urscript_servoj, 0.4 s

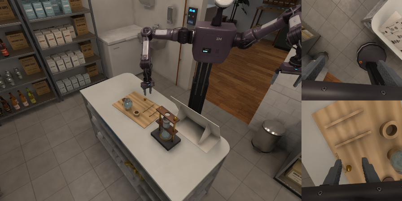R joints 96 95 -128 108 -59 -10 58, 300 -467 175, 0 0 -100, 67 -75 0, 41. L joints -23 139 22 90 -78 44 115, 482 393 535, 0 0 -100, 0 -100 0, 110. Torso joints 920. Base. Camera 1441 -170 1087, -74 -18 -65, -23 97 0
servoj([1.6699, 1.6613, -2.2354, 1.8764, -1.0293, -0.1701, 1.0113]) # right
rq_move(159) # right
servoj([-0.4087, 2.4325, 0.3840, 1.5709, -1.3662, 0.7702, 2.0056]) # left
rq_move(0) # left
set_torso([0.920])
set_base([0.000, 0.000, 0.0000])

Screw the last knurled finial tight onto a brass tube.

servoj([1.3733, 1.7313, -2.2235, 1.7921, -0.7296, -0.1345, 0.5428]) # right
servoj([-0.4148, 2.4330, 0.3852, 1.5687, -1.3628, 0.7685, 2.0075]) # left
set_base([0.000, 0.000, 0.0003])
